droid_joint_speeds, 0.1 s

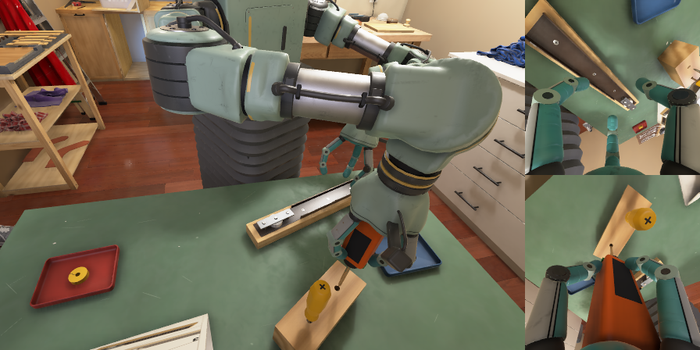R joints 96 29 -95 65 -122 113 -5, 614 -234 215, -3 -2 -100, -100 -6 3, 39, tips 0 -25 145, 26 14 146, -25 14 145. L joints 72 27 -80 115 -133 87 44, 440 -17 131, 9 -41 -91, 95 -25 21, 76, tips 0 46 147, 40 -23 147, -40 -23 147. Torso joints 348. Base. Camera 680 -503 558, -56 49 -66, 63 78 4

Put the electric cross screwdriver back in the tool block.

[-0.15, 0.02, 0.04, 0.09, -0.07, -0.12, 0.31, 0.83, 0.000, 0.000, 0.000, 0.000, 0.000, 0.000, 0.000, 0.000, 0.000, 0.00, 0.00, 0.00, 0.00, 0.00, 0.00, 0.00, 0.46, 0.000, 0.000, 0.000, 0.000, 0.000, 0.000, 0.000, 0.000, 0.000, 0.000, 0.000, 0.000, 0.00]
